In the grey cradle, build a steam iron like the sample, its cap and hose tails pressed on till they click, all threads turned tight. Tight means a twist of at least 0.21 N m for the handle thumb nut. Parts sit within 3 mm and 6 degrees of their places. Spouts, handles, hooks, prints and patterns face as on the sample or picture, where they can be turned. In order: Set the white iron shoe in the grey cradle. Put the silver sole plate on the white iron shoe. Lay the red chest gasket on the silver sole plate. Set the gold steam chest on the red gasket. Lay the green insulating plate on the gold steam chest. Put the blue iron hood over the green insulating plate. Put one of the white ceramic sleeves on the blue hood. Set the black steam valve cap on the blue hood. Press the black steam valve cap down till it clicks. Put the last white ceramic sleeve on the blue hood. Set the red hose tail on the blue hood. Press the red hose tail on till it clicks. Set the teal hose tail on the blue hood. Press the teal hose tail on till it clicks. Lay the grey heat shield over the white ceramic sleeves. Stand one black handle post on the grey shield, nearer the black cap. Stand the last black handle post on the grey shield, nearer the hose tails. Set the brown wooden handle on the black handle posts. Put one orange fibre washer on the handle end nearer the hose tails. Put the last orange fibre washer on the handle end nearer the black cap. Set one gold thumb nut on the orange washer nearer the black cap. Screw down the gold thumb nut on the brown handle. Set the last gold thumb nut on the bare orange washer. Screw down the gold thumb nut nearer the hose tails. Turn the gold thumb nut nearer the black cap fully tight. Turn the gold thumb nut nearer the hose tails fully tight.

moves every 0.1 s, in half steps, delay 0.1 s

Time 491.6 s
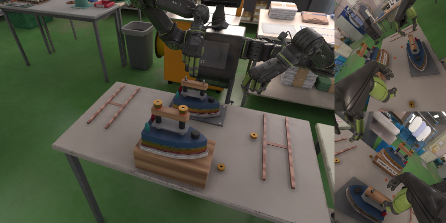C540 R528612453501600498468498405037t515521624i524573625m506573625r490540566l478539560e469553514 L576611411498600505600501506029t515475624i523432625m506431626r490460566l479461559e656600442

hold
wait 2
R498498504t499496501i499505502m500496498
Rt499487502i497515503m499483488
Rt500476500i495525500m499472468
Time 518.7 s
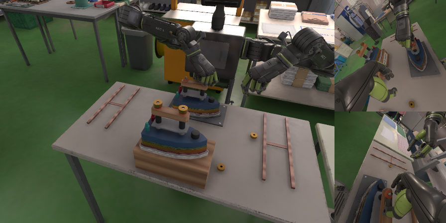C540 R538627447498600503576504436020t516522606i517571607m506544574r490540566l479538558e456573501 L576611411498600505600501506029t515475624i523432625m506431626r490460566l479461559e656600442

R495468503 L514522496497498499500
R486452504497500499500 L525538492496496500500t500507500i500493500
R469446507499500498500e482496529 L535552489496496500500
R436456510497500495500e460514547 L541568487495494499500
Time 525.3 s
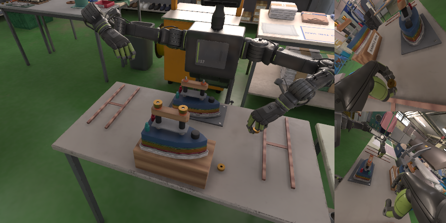C540 R456603457519598495576482438020t516522606i517571607m506544574r490541566l478539559e432595537 L589653406499600499599501513020t515473624i524438626m506438625r490459557l478459552e672615454

L474404522500484500500t501483495i498509496m500508496r499499499
L462412534500476500500t502481494i498510496m500509496r500498499
L453430542500472500500t502480494i499511496m500509496
L447448547500468500500
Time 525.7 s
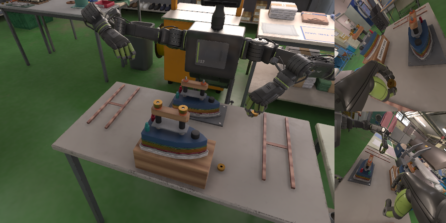C540 R456603457519598495576482438020t516522606i517571607m506544574r490541566l478539559e432595537 L582634412499600499597501526019t515473624i523438625m506438625r490457556l478458551e669610452

L443462549501464502500e475470480
L443472549501464502500e466462478
L442474548501464502500
L443474549501464502500
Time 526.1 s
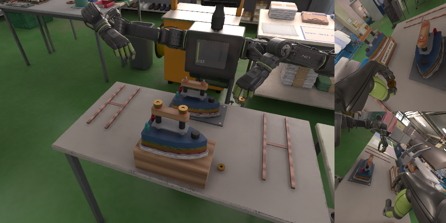C540 R455603458519598495576482438020t516522606i517571607m506544574r490541566l478539559e432595537 L570626422500600499587501549019t515472624i525439625m506438625r490457556l478458551e664603448

L443474549500464500500
L443476549502466499500
L443476549503466501500
L442474548501464502500
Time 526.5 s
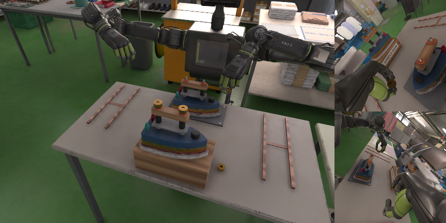C540 R455603458519598495576482438020t516522606i517571607m506544574r490541566l478539559e432595537 L557621433500600500571500570019t515472624i525439625m506438625r490457556l478458551e651594441

L445474548500464500500
L445474548500464500500e406430497
L447476545500466500500
L456478540498470501500
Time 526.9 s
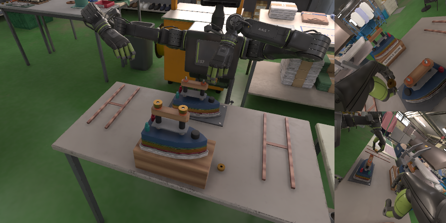C540 R455603458519598495576482438020t516522606i517571607m506544574r490541566l478539559e432595537 L544616443500600500550500586019t515472624i525439625m506438625r490457556l478458551e632581437

L467482531499478503500
L479488519501486502500
L490492511500492500500t501483495i497508497m500508497
L497496506500496500500t501481494i497509497
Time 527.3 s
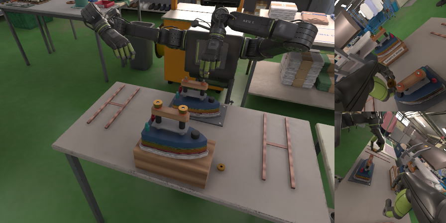C540 R455604458519598495576482438020t516522606i517571607m506544574r490541566l478539559e432595537 L537613449500600500537500593019t515472624i525439625m506438625r490457556l478458551e618572439

Lt501480494i498510497m500509497
L501498502m500509496
hold
hold
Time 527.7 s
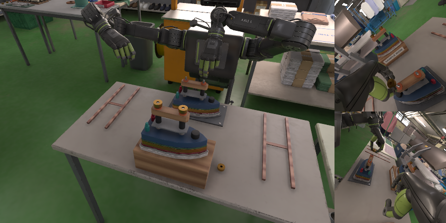C540 R455603458519598495576482438020t516522606i517571607m506544574r490541566l478539559e432595537 L537613449500600500536500593019t515472624i524439625m506438625r490457556l478458551e616572440

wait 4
L505498501
hold
hold
hold
